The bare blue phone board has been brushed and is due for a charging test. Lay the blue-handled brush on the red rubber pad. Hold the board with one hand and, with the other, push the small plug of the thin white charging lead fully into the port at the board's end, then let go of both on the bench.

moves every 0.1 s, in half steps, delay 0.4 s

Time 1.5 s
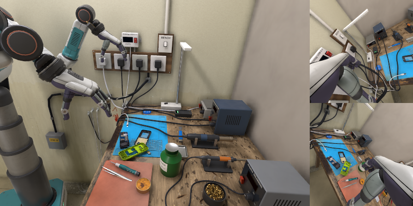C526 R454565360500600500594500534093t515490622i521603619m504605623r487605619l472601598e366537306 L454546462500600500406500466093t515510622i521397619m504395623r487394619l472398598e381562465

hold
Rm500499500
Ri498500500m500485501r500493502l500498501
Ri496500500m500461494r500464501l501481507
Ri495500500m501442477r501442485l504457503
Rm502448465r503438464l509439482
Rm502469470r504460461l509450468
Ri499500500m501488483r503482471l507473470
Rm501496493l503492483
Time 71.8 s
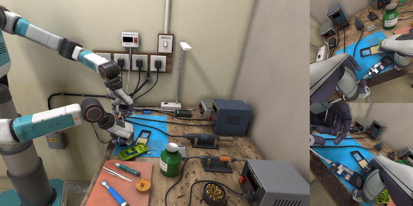C526 R473619396496599517598500520028t515516621i515580623m506536587r491531578l482532570e377574346 L466605422471594479406469490010t517473604i518431605m506464587r492468578l482468570e393539483

R496452493t500501501
R492444486
R486444480
R484450476
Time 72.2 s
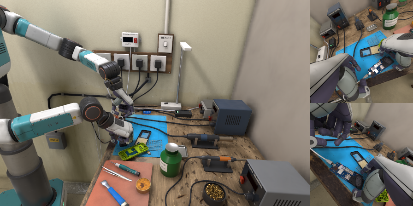C526 R473617396497599517598500520029t515514621i515580623m506536587r491531578l482532570e377574345 L466605422471594479406469490010t517473604i518431605m506464587r492468578l482468570e393539483

R487458479
R489470483
R492478489
R494486494
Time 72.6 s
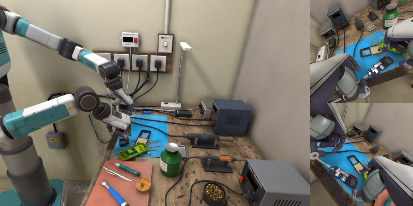C526 R471606393497599517598500520028t515515622i515580623m506536587r491531578l482532570e377571340 L466605422471594479406469490010t517473604i518431605m506464587r492468578l482468570e393539483

hold
hold
hold
hold
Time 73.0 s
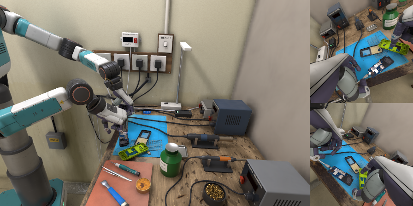C526 R468599389497599517598500520028t515515622i515580623m506536587r491531578l482532570e376569336 L466605422471594479406469490010t517473604i518431605m506464587r492468578l482468570e393539483

hold
hold
hold
hold
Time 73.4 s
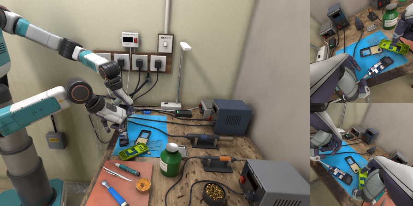C526 R468599389496599517598500520028t515515622i515580623m506536587r491531578l482532570e376568335 L466605422471594479406469490010t517473604i518431605m506464587r492468578l482468570e393539483

hold
hold
hold
hold
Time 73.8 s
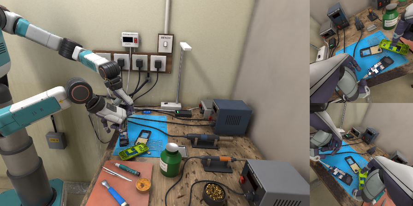C526 R468599389496599517598500520028t515515622i515580623m506536587r491531578l482532570e376568335 L466605422471594479406469490010t517473604i518431605m506464587r492468578l482468570e393539483

done
